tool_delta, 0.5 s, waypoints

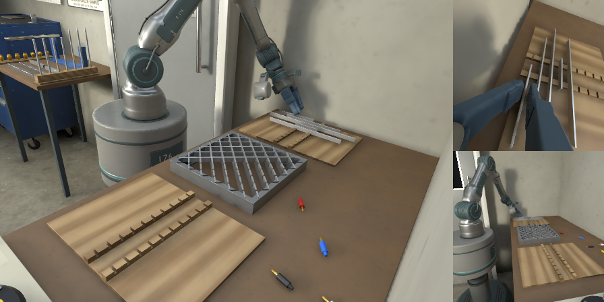R 305 410 1131, 52 74 -43, -63 -1 -78, 11. Base. Camera 1273, 3 47 88, 100 -6 0

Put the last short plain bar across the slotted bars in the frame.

R489498512 B500500500
